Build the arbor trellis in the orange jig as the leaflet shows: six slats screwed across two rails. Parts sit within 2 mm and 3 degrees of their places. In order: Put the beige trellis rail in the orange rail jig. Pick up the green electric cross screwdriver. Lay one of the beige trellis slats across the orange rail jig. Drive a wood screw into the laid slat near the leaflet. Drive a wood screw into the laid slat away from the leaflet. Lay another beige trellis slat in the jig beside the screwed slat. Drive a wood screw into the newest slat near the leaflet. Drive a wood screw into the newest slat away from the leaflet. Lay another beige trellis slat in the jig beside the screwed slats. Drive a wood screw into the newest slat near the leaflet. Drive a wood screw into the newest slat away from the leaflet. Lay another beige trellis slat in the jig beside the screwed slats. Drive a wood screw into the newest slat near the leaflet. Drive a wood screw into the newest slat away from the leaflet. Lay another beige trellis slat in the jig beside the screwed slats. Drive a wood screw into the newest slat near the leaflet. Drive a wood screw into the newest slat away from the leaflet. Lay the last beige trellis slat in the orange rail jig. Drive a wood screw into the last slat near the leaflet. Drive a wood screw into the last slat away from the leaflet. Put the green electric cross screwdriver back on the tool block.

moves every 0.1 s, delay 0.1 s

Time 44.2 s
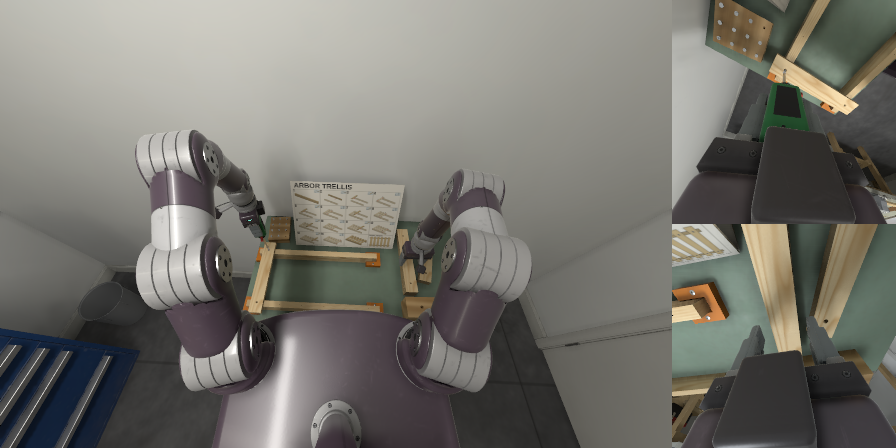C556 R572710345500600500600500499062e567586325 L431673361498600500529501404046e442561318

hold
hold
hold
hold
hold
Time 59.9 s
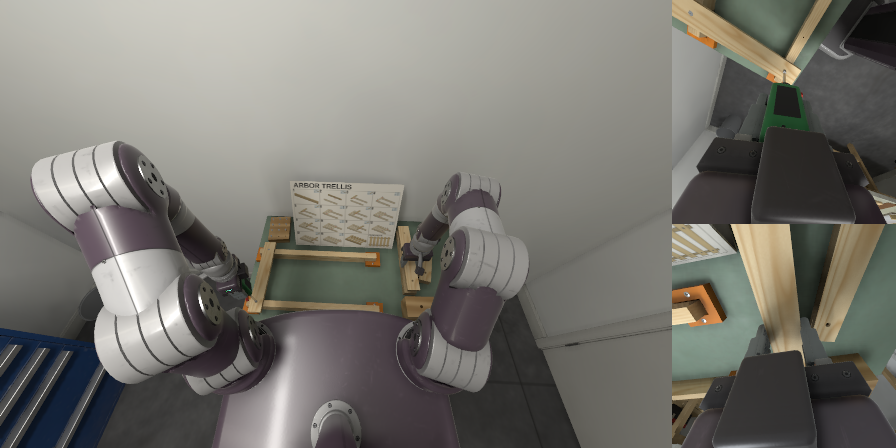C556 R572713345499600500600501499044e566589326 L429674309498600500530501405046e437549294

hold
L499510499
hold
L499510499
L499510499500501500500
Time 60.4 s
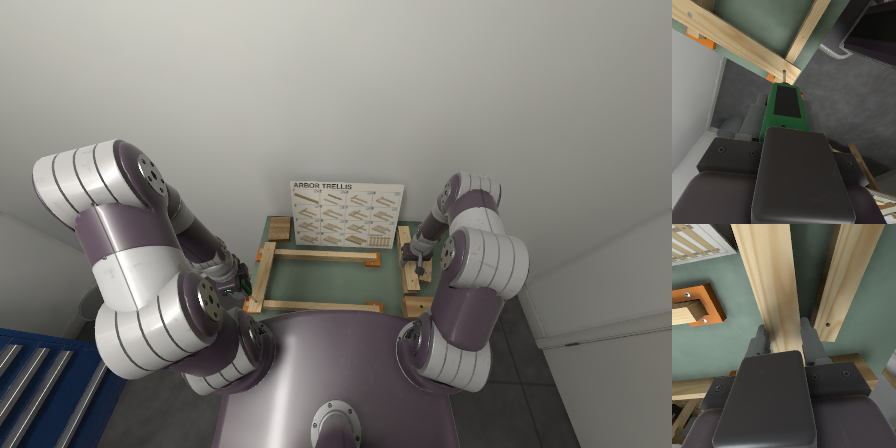C556 R572713345499600500600501499044e567588326 L429675309499600500529500404046e437549295

hold
L499510499
L499510499
hold
L499510500
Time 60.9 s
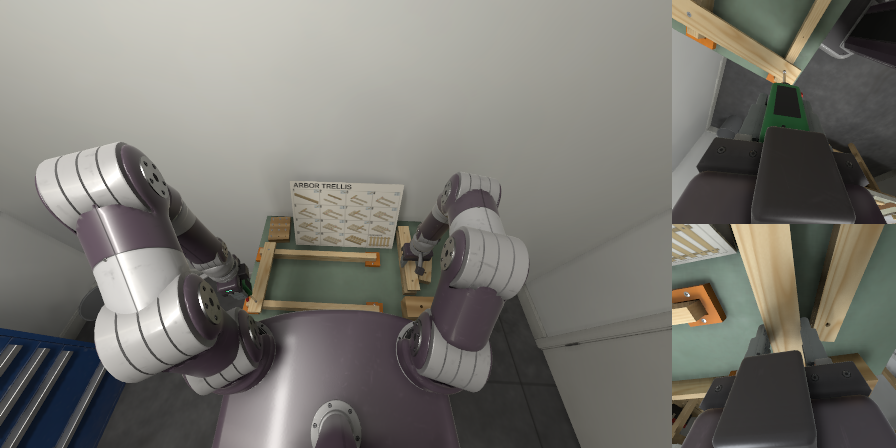C556 R572713345499600500600501499044e566588326 L429675309498600500529501404046e437550295

hold
L499510499
hold
L499510499500502499500
hold
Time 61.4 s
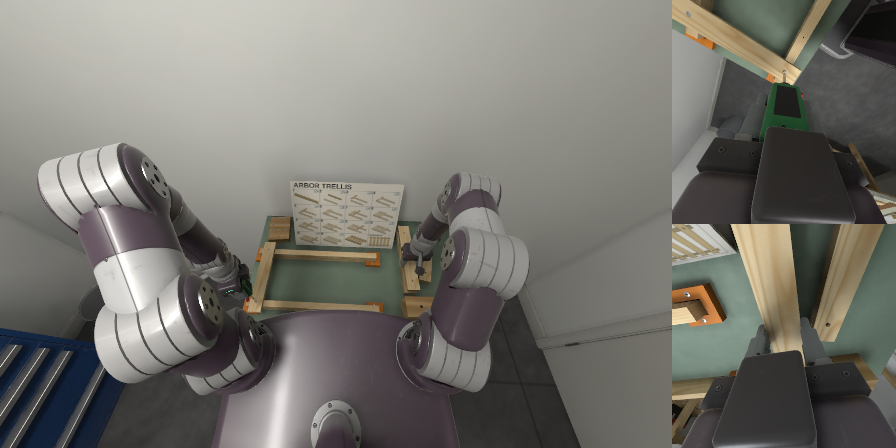C556 R572713345499600500600501499044e566588326 L429675309498600500529501404046e437550295

L499510499
L499510499
L499510499
L499510499
L499510499
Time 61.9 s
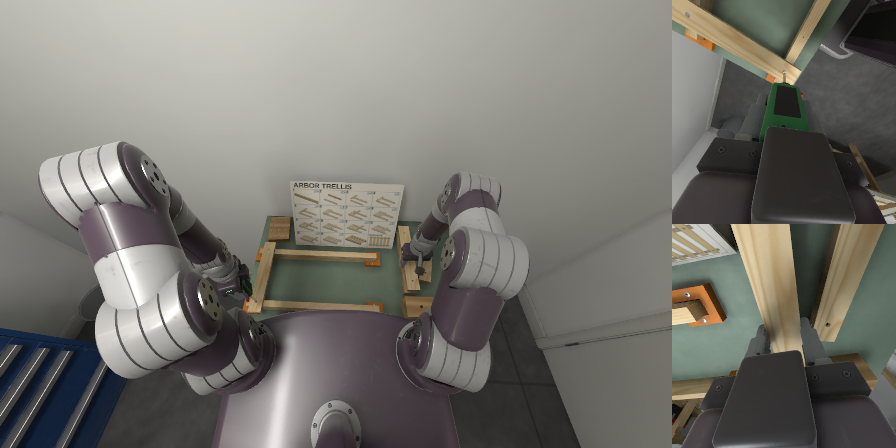C556 R572713345499600500600501499044e566588326 L429676309499600500529500404046e436550296

L499510499
L499510499
L499511499
L499510499500502500500
hold
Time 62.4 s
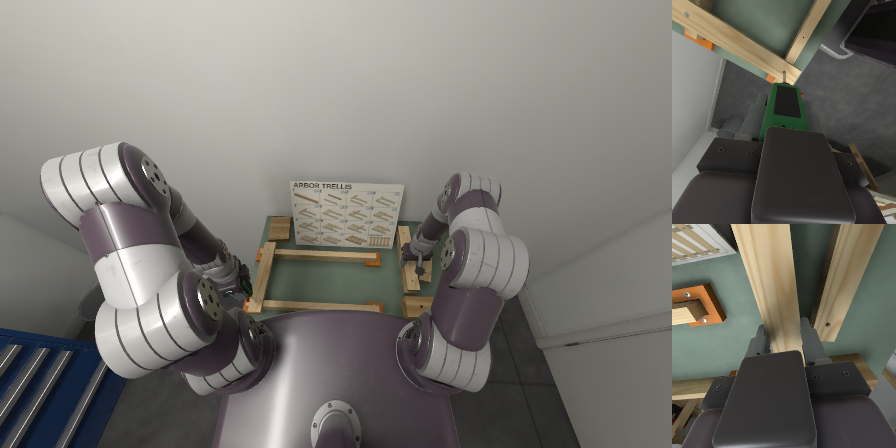C556 R572713345499600500600501499044e566588326 L429676309499600500529501404046e436551296

L499510499
hold
L499510500
L499510500
L499510499
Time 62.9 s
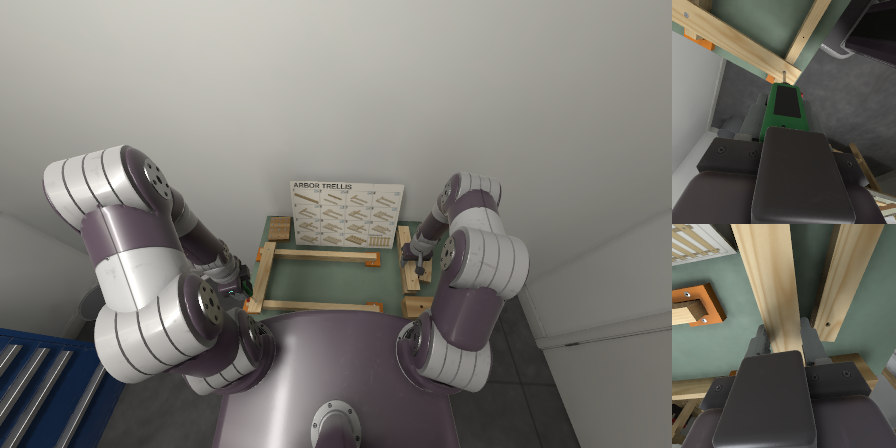C556 R572713345499600500600501499044e567588326 L429677309498600500529501404046e437551296

L499510499
hold
L498510500
hold
L499510499
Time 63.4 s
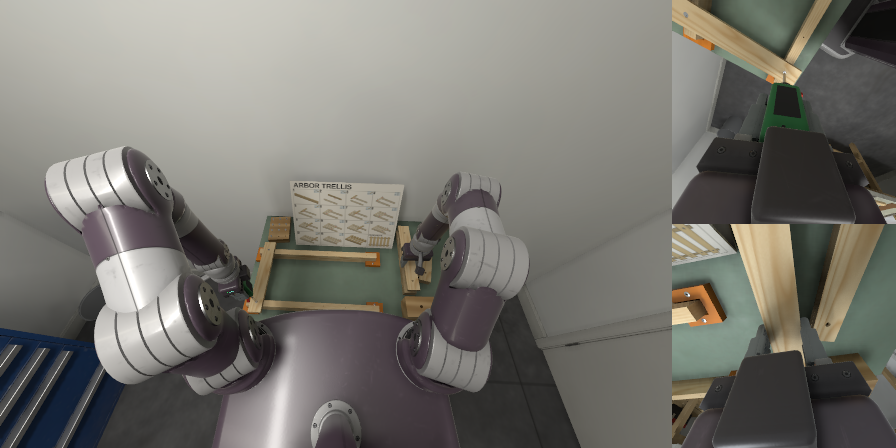C556 R572713345499600500600501499044e566588326 L429677309498600500529501404046e436552296

L499510499
hold
hold
L499510500
L499510500
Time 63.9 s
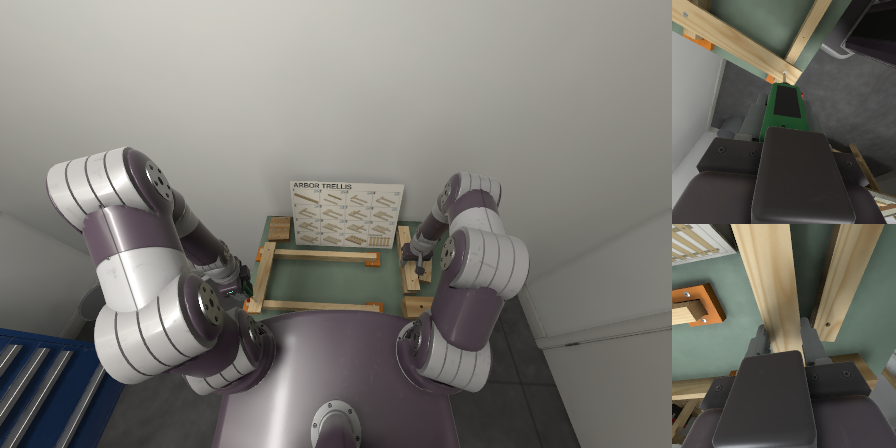C556 R572713345499600500600501499044e566588326 L429678309498600500529501404046e436552296

L499510499
L499510499
hold
L498510499
L498499500500500500500
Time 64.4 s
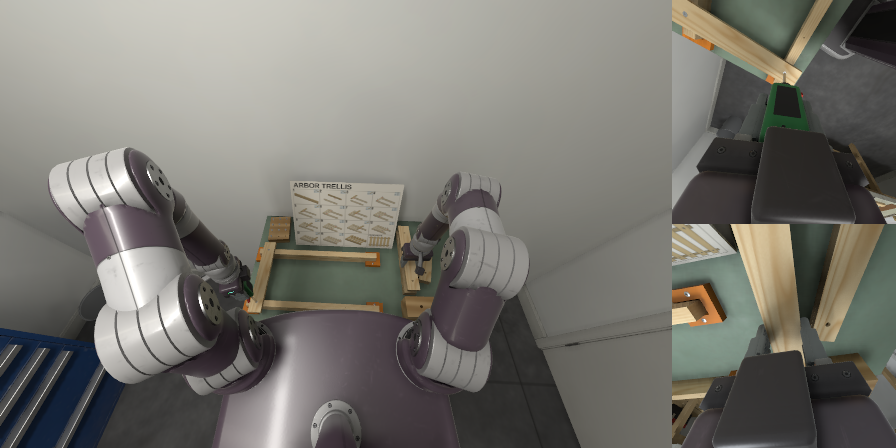C556 R572713345499600500600501499044e566588326 L429678309498600500530501405046e436552296

hold
hold
hold
hold
R502489494 L499490500501501500500
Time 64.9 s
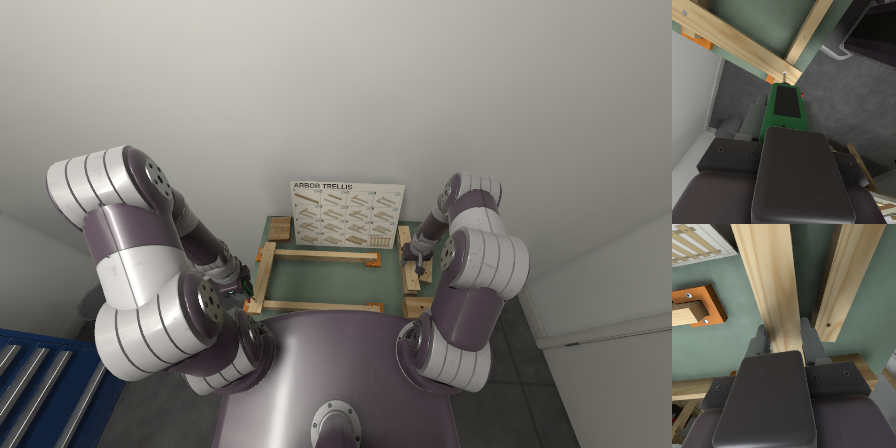C556 R572713345500600500600500499044e567588325 L429678308499600500530500405046e437552295

R504478488 L499481504
R501475475 L498482514
R494478464 L498489524
R479485464500501500500 L498496534
R463493469 L498500542
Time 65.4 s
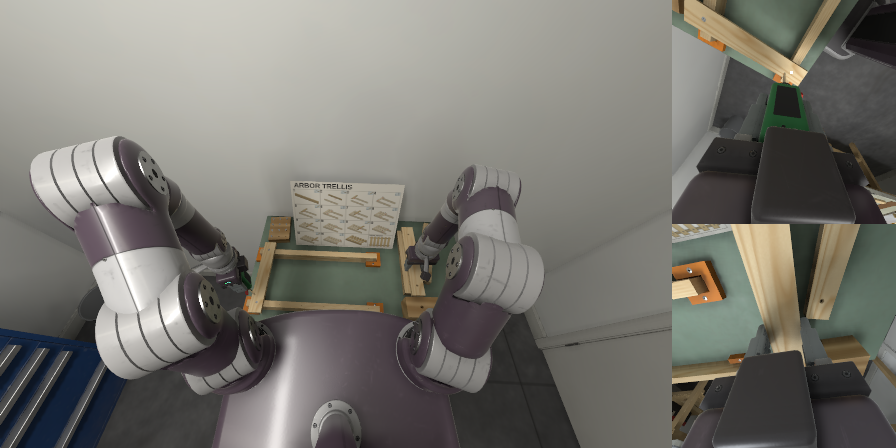C556 R572703336500600501600500499044e567578319 L428672314499600500529500404046e439548295

R453500477499501501500 L497502547
R449503484 L498502551
R448503490 L500501550
R447503493 L501499550501499500500
R447504496500501501500 L501498550
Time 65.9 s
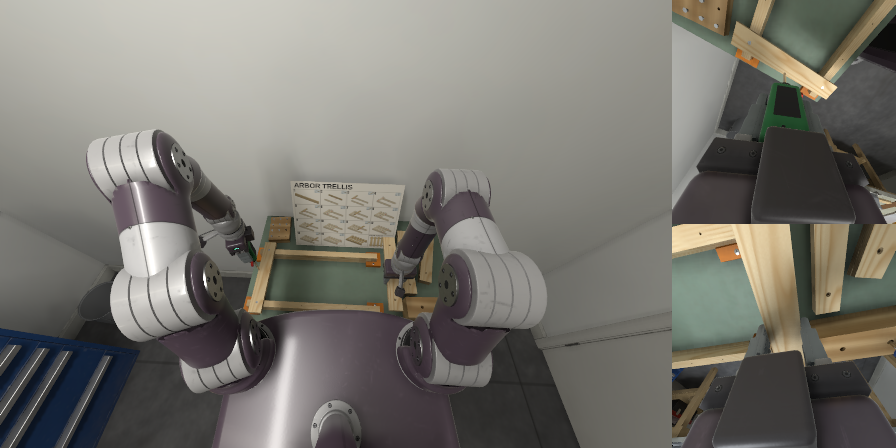C556 R549703324501600501600499497044e549576315 L428673339499600499529500404046e440554307

R446505497 L502498551
R446505499 L502499551
R446505501 L503500550
R446504501 L503502546
R446504502 L503505540
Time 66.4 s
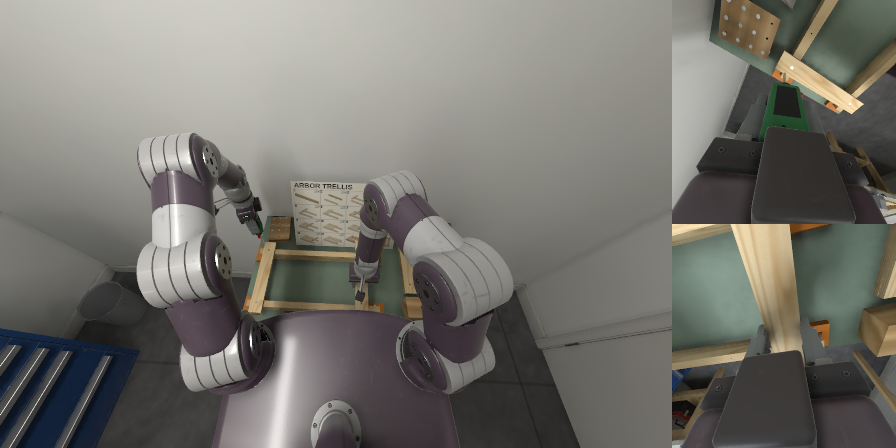C556 R522706322501600501600499496044e524579315 L428673366498600499530499405046e441564320

R448504503499500502500 L502508527
R451503503 L502510515
R461502502 L501507507
R474501501
R481500502
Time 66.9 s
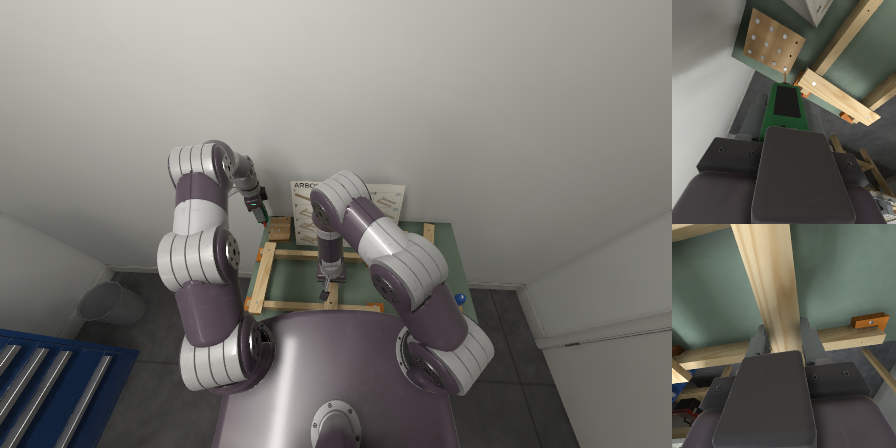C556 R497709322501600500600499496044e503581316 L429678380498600499530500405046e442575328

R485501500
R486501499
R486500501
R485500502
R474500502
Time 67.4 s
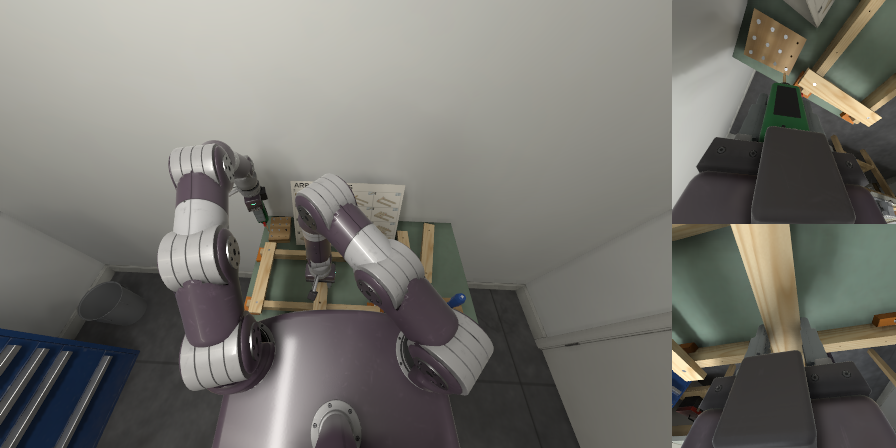C556 R488709323499600500600501496044e497582315 L428678380498600500530500405046e441575328

R459501503501500498500
R450501503
R448500501
R452499500
R458499498 L502498499
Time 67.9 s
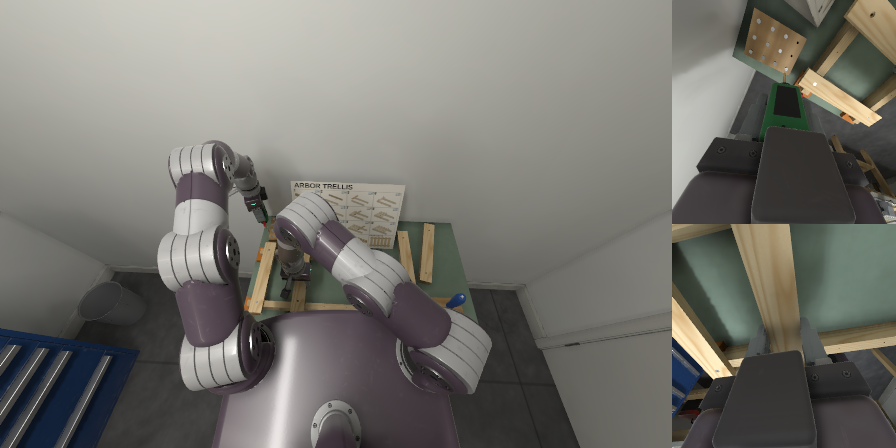C556 R467710325501600500600499496044e488588308 L429678380498600500530500405046e442575328

R469502497
R482507496
R493507496
hold
hold
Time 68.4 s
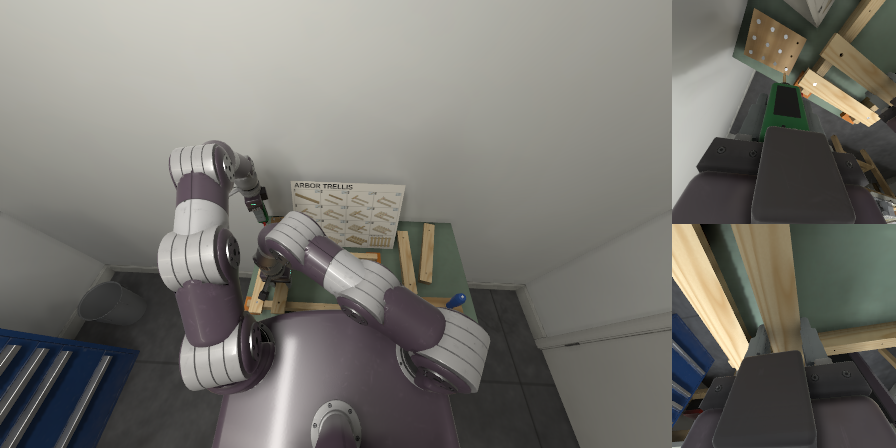C556 R453713324501600500600499496044e483595304 L429678380498600500530500405046e442575328

R501498499
hold
hold
L502497499
hold
hold
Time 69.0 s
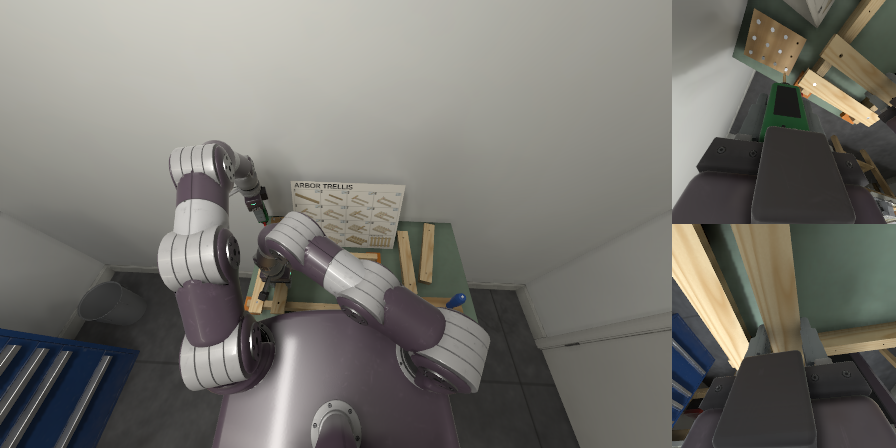C556 R452713324500600500600500496044e483595304 L429678380498600500530500405046e442575328

hold
R502502499 L503502497
R502505499 L504506497
L503507497
L502505498
R501499499 L501504498
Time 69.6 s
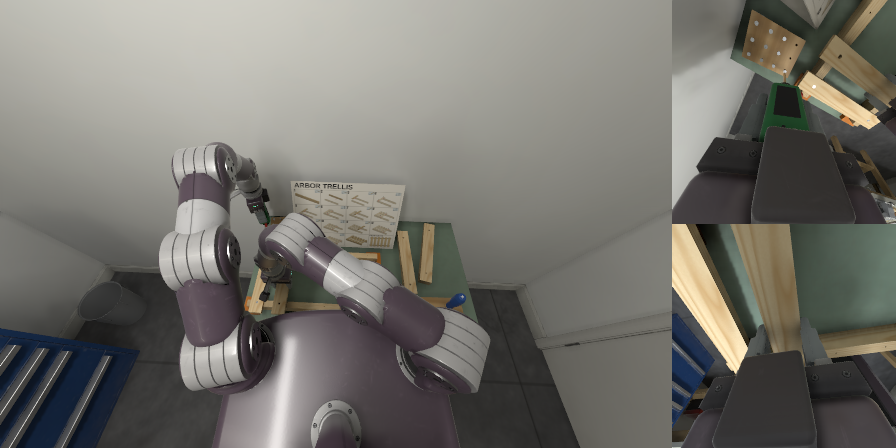C556 R453714324500600500600500496044e483597304 L430681380498600500530500405046e442576329

L501503499
L501503499
L501504499
L501505498
hold
